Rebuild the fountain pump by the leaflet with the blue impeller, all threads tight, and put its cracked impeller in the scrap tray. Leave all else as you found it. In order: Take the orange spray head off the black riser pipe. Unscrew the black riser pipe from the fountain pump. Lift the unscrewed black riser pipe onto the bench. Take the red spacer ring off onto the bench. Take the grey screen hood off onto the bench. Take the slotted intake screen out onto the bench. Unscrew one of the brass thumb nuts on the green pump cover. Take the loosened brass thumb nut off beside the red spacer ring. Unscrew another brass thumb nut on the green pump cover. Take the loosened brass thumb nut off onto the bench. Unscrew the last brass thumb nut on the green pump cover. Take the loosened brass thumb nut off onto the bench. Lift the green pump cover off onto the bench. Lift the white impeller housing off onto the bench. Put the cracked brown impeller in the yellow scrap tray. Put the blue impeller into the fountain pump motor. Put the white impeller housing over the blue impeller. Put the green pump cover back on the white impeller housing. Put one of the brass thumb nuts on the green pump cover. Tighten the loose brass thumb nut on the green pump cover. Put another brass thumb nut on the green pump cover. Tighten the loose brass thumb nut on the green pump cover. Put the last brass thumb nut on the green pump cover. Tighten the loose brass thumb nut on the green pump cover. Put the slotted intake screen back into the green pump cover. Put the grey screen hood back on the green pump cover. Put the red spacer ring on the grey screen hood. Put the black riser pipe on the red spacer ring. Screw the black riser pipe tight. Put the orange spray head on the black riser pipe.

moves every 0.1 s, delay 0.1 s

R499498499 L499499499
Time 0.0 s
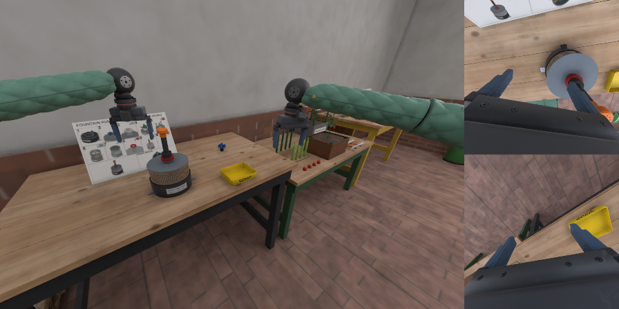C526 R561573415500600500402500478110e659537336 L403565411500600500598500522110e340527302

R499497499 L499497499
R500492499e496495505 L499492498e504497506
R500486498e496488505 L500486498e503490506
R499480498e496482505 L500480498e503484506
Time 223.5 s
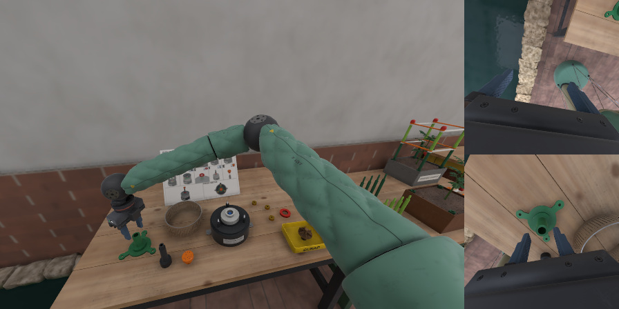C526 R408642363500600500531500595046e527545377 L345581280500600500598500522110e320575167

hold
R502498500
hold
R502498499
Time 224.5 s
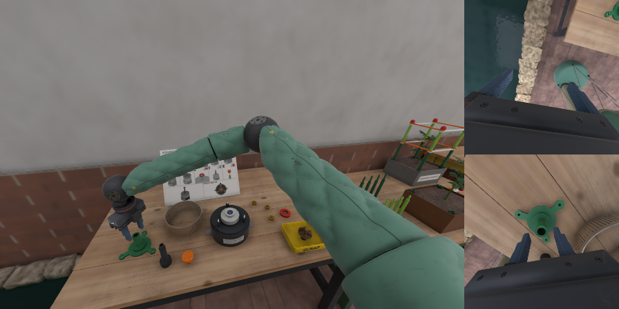C526 R408645363500600500531500595046e527546378 L345581280500600500598500522110e320575167

R501527500
R501522499
R502514499
R502507499
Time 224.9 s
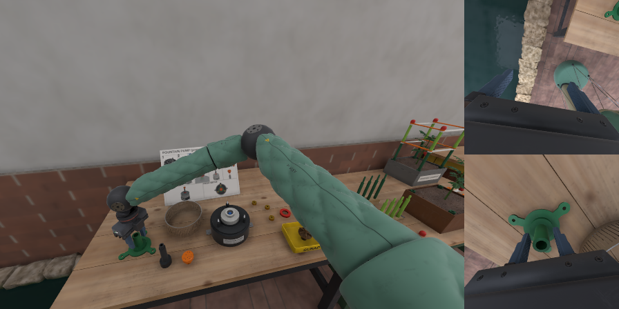C526 R408656363500600500531500595046e526553378 L345581280500600500598500522110e321575167

R501502499
hold
R501499499
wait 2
R501498499500500500460
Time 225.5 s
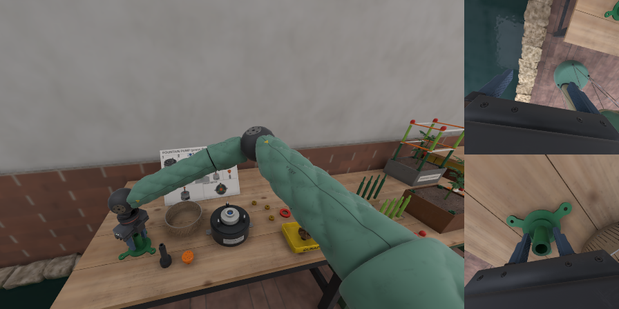C526 R408658363500600500531500595046e525554378 L345581280500600500598500522110e321575167

R501498499500500500460
R501498499500500500460
R501499500500500500472
R501497500
R501485499
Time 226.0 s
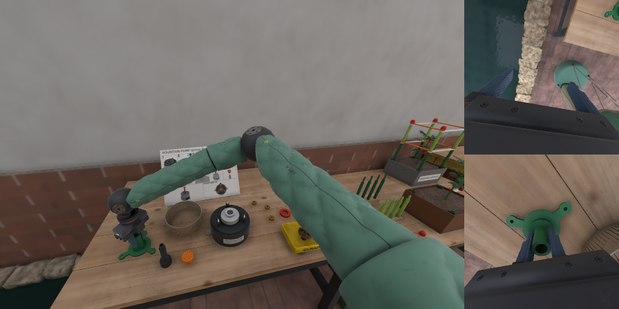C526 R408658363500600500531500595027e525554378 L345581280500600500598500522110e320575167

R501470499
R502457499e501478498
R504449500
R510446502
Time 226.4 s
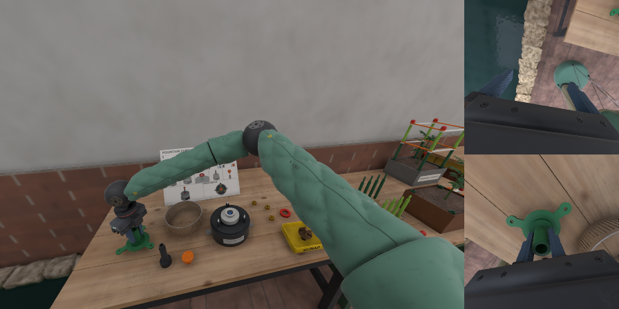C526 R409649363500600500531500595027e527548377 L345581280500600500598500522110e321575167

R517449503
R527455506
R535460508
R542468510
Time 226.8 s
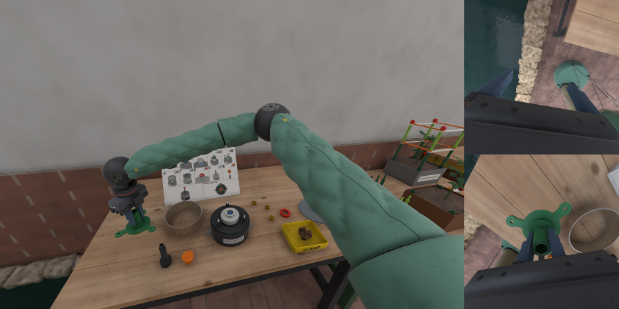C526 R415625365500600500531500595027e537535378 L345581280500600500598500522110e321575167

R547473510e541485501
R549479510e543488500
R550483511e546494500
R551489512500499500500e545498499
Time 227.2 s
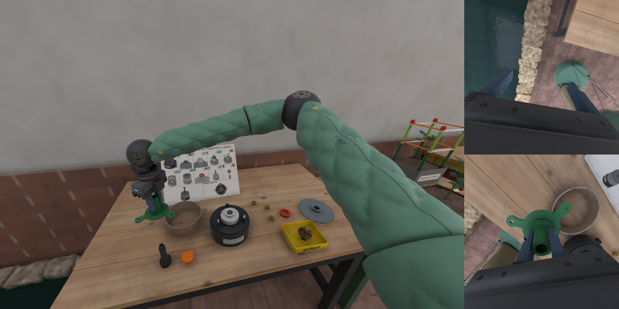C526 R435613370500600500531500595027e558527378 L345581280500600500598500522110e320575167

R553491513e547498497
R553494512e546500495
R552497511
R552500511
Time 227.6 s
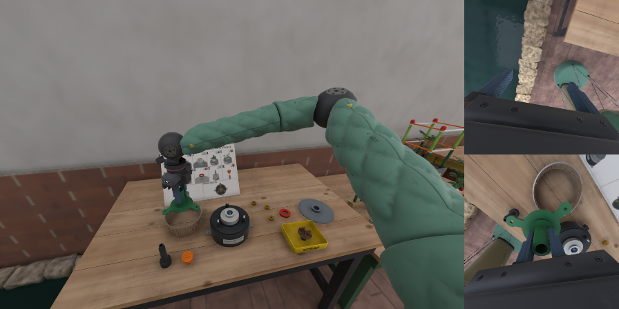C526 R454610375499600500531500595027e581526376 L345582280500600500598500522110e320576167

R552501512
R552504512e542508490
R551506511e541507488
R550509511e540509487
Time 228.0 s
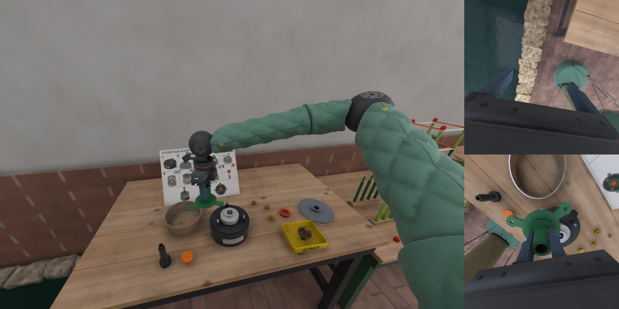C526 R479611381499600500531500595027e603528372 L344581280500600500598500522110e320575167

R544512510
R532513507
R517512503
R508507501
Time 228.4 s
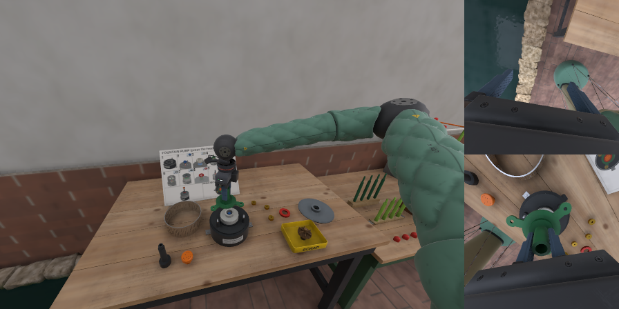C526 R497616385499600500530500595027e619532366 L344581280500600500598500522110e319575167

R503501500
hold
hold
R502510499
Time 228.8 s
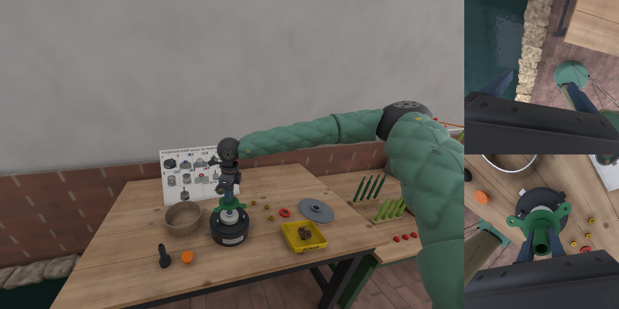C526 R499619386500600500531500595027e621533366 L344581280500600500598500522110e320575167

R503520499
R503524499e493512506
R502522500e492510506
R501516499
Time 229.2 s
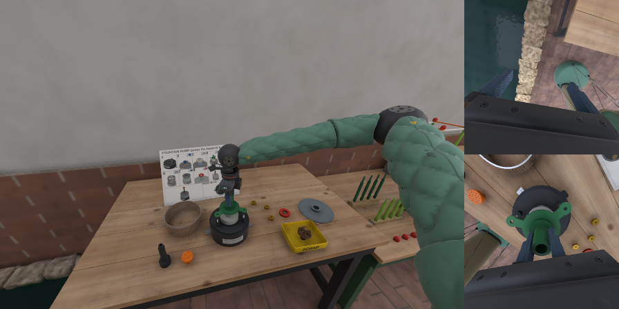C526 R500626386500600500531500595027e620537367 L344581280500600500598500522110e319575167

R501511498
R501510499
R501511499
R501508499
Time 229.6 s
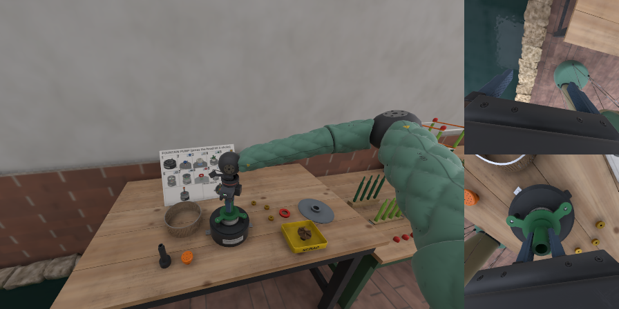C526 R500633386500600500531500595027e619540368 L344582280500600500598500522110e320576167

hold
hold
R501500500500500500519
hold
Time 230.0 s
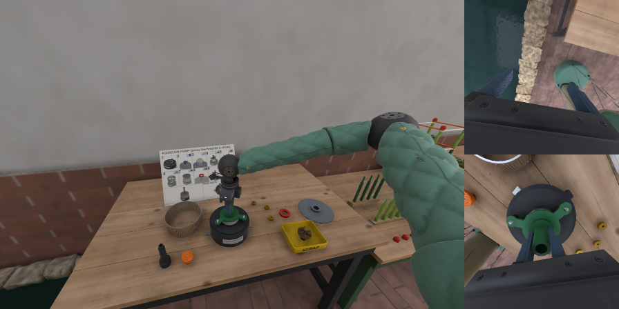C526 R500635386500600500531500595027e619541369 L344582280500600500598500522110e320575167

hold
hold
R501490499
R501476499
